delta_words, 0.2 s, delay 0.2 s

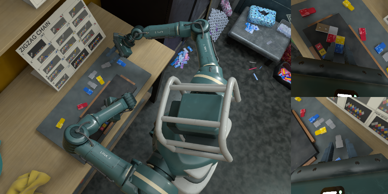R -120 1161 679, -68 66 -33, -44 -1 90, 35. L -157 1176 357, -68 72 -14, -20 0 98, 26. Base. Camera 1229, 5 93 37, 100 -6 0

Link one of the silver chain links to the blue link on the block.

R left 14 down 29 near 12 tipaway 0 close 3 L left 3 up 16 near 6 cw 2 tipright 1 open 8 B500500500
